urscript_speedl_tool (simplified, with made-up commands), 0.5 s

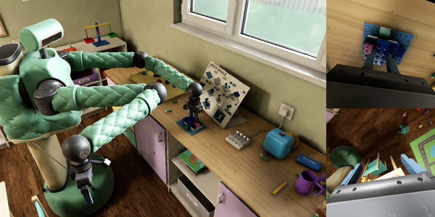R -301 755 553, 0 100 0, 24 0 -97, 110. L 161 927 1179, 0 100 0, -56 0 83, 30. Camera 1712, -2 58 81, 100 3 0

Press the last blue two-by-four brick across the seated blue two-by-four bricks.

right: speedl(in_tool([-0.001, 0.000, 0.000, 0.00, 0.00, 0.00]), a=5)
right: rq_move(0)
left: speedl(in_tool([0.001, -0.001, -0.001, 0.00, 0.00, 0.00]), a=5)
left: rq_move(92)
